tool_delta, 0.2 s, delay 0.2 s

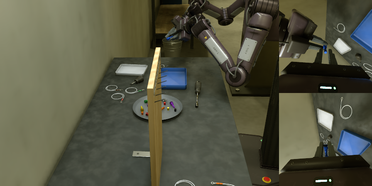R 137 538 1627, -74 61 -27, 64 76 -4, 15. L 158 519 1588, -59 51 63, -12 71 -69, 18. Base. Camera 737, -3 48 88, 100 5 0

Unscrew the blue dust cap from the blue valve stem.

R500500500500500500486 L501500501500500600500 B500500500
